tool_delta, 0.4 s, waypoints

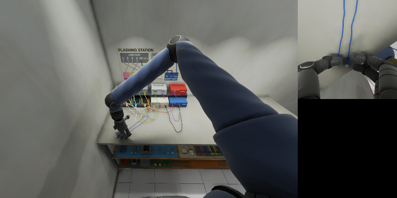R -206 722 424, -3 100 3, 74 4 -68, 27, tips 0 -25 158, 15 24 160, -15 24 160. Base. Camera 760, 0 65 76, 100 0 0

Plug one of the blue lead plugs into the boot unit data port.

R495503531500500501493t500503501i500497501m500496501 B500500500
